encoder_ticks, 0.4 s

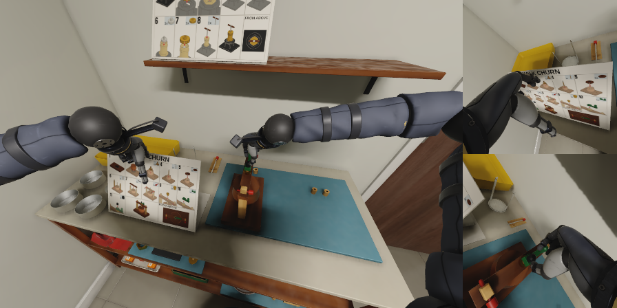R joints 121 43 -120 117 64 -56 75, 553 -143 279, 9 0 -100, 98 16 9, 16, tips 15 25 124, 15 69 125, 7 43 74, -10 40 66, -21 39 59. L joints 98 51 -83 119 64 -94 81, 521 201 316, 0 0 -100, -96 -26 0, 96, tips 15 13 123, 24 -106 124, 6 -106 125, -10 -40 66, -21 -39 59. Torso joints 706. Base. Camera 135 -12 649, 77 -12 -63, -15 -99 0
3424,2538,679,3377,2774,1410,2903,16,15,25,124,15,69,125,7,43,74,-10,40,66,-21,39,59,3166,2626,1099,3405,2779,981,2969,96,15,13,123,24,-106,124,6,-106,125,-10,-40,66,-21,-39,59,706,0,0,2048

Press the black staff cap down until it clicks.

3425,2574,670,3444,2633,1412,3004,16,15,25,124,16,69,125,7,44,74,-10,40,65,-21,39,60,3168,2625,1101,3404,2781,979,2967,96,15,13,123,24,-105,124,6,-106,125,-10,-40,67,-21,-39,59,704,0,0,2048
